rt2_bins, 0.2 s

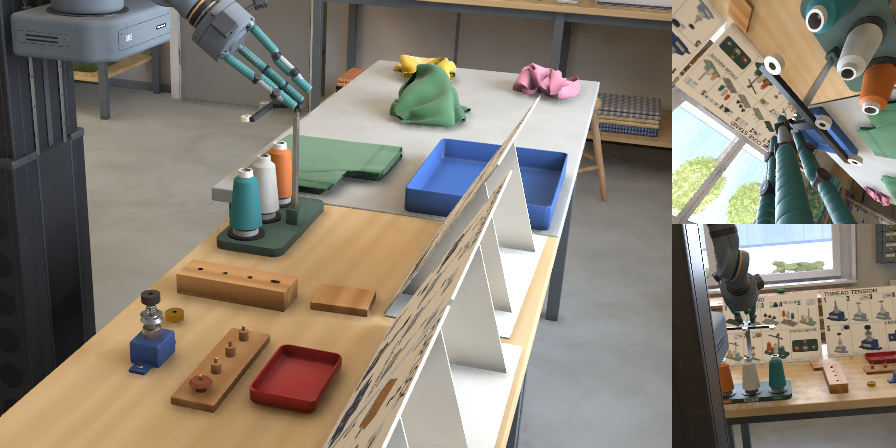R 517 -91 256, 79 4 -61, -61 0 -79, 29. Base. Camera 1075 -1656 682, -27 89 -37, 95 30 3

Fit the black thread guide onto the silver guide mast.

0 128 128 127 128 128 128 205 128 128 128
